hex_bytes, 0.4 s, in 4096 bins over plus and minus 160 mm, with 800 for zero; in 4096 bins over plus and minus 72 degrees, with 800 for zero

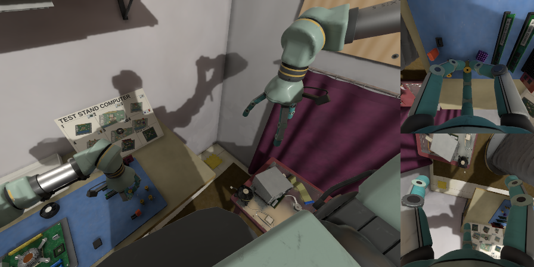R 220 328 373, 0 100 0, -90 0 -43, 142, tips 0 -82 147, 71 41 147, -71 41 147. L -273 601 274, 0 100 0, -95 0 31, 10, tips 0 13 146, 11 -7 145, -11 -6 145. Base. Camera 1473, 0 71 70, 100 0 0

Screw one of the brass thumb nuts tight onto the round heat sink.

800800800800800800000800800800800800800800800800AA4A6A6C17FC8014E4FFF800800800800800800800800800800800800
